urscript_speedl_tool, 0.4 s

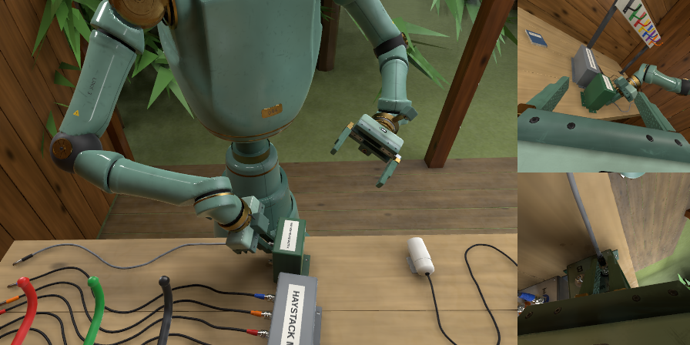R -7 647 461, 49 87 9, 19 -21 96, 14. L 194 500 557, -57 12 -81, -77 -41 48, 110. Base. Camera 694, -3 68 74, 100 5 0

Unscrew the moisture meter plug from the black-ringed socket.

speedl(in_tool([-0.001, 0.007, 0.005, 1.54, 0.01, -0.81]), a=5) # right
rq_move(255) # right
speedl(in_tool([0.000, 0.000, 0.000, 0.00, 0.00, 0.00]), a=5) # left
rq_move(0) # left
set_base([0.000, 0.000, 0.000])
